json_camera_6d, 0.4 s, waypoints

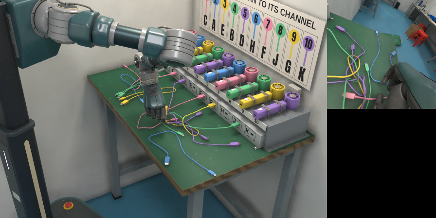R -6 34 1492, 14 78 61, 17 59 -79, 12, tips 18 28 106, 17 66 108, 6 43 74, -10 40 66, -22 39 60. Base. Camera 892, 0 -83 -55
{"arm": {"position": [-0.006, 0.034, 1.492], "rotation": [0.976, -0.213, 0.050, 0.169, 0.591, -0.789], "gripper": 0.012, "thumb": [0.018, 0.028, 0.106], "index": [0.017, 0.066, 0.108], "middle": [0.006, 0.043, 0.074], "ring": [-0.010, 0.040, 0.066], "little": [-0.022, 0.039, 0.060]}, "base": [0.000, 0.000, 0.000]}

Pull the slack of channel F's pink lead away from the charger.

{"arm": {"position": [-0.017, 0.051, 1.513], "rotation": [0.875, -0.410, 0.258, 0.459, 0.532, -0.712], "gripper": 0.012, "thumb": [0.017, 0.028, 0.107], "index": [0.017, 0.065, 0.108], "middle": [0.006, 0.043, 0.074], "ring": [-0.010, 0.040, 0.066], "little": [-0.022, 0.039, 0.060]}, "base": [0.000, 0.000, 0.000]}
